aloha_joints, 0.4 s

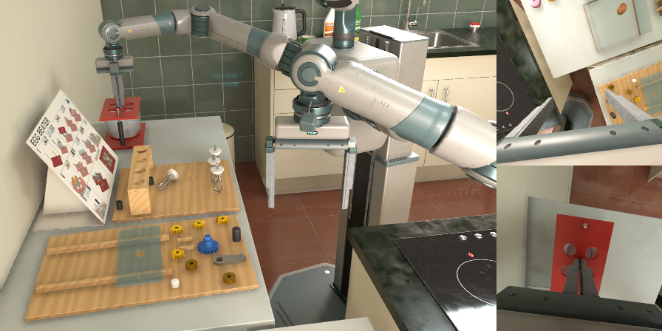R joints 116 61 -120 72 -77 87 110, 626 -595 147, 0 0 -100, -97 22 0, 5. L joints 130 80 -101 118 110 -111 107, 414 473 264, 0 0 -100, 91 -42 0, 128. Torso joints 663. Base. Camera 807 1164 743, -33 -83 -46, -93 37 -1
[2.269, 1.394, -1.770, 2.061, 1.920, -1.937, 1.859, 1.00, 2.023, 1.073, -2.088, 1.254, -1.340, 1.527, 1.918, 0.04, 0.663, 0.000, 0.000, 0.000]

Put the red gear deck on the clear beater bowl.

[2.269, 1.394, -1.770, 2.062, 1.920, -1.937, 1.859, 1.00, 1.997, 1.079, -2.087, 1.267, -1.346, 1.498, 1.925, 0.00, 0.663, 0.000, 0.000, 0.000]
